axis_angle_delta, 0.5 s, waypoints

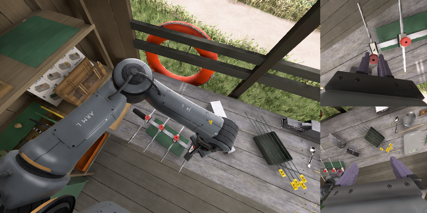R 538 -525 488, 1 1 -100, -10 -99 -1, 94. L 369 -100 158, 0 0 -100, 64 76 0, 26. Base. Camera 217 25 798, 40 18 -90, 40 -91 0

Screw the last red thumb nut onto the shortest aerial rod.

right position: 0.0 0.1 -0.1
left position: -0.8 0.6 -2.3; rotation: 0.54 0.79 -0.28 0.1; gripper: 0.0
base: 0.0 0.0 0.0
